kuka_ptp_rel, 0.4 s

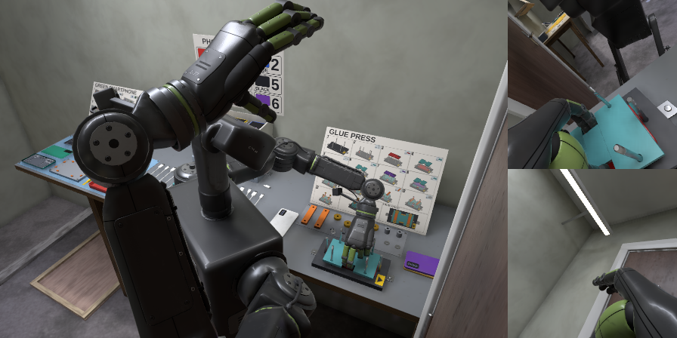R joints 52 139 51 92 -55 73 -139, 57 -200 770, 91 15 -39, 39 4 92, 96, tips 15 -12 123, 21 106 124, 4 106 125, -13 107 122, -28 104 102. L joints 84 12 -103 65 129 -80 -103, 441 5 39, 0 -2 -100, 84 54 -1, 53, tips 15 -11 125, 24 -79 125, 6 -79 125, -10 -42 58, -22 -41 53. Torso joints 448. Base. Camera -182 -570 920, 38 74 -55, 87 -48 -4

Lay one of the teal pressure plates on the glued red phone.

R: PTP_REL {A1 0.13, A2 -0.10, A3 -0.02, A4 0.22, A5 -0.02, A6 0.00, A7 0.11}
L: PTP_REL {A1 2.66, A2 0.72, A3 0.32, A4 1.82, A5 1.52, A6 -1.02, A7 1.60}
L: GRIP(75.1)
L: SET_thumb({thumb_x -0.1, thumb_y 18.5, thumb_z 0.0})
L: SET_index({index_x 0.0, index_y -17.2, index_z 0.0})
L: SET_middle({middle_x 0.1, middle_y -17.4, middle_z 0.1})
L: SET_ring({ring_x 0.1, ring_y 0.2, ring_z 2.4})
L: SET_little({little_x -0.5, little_y 1.0, little_z 2.0})
SET_torso({t1 0.9})
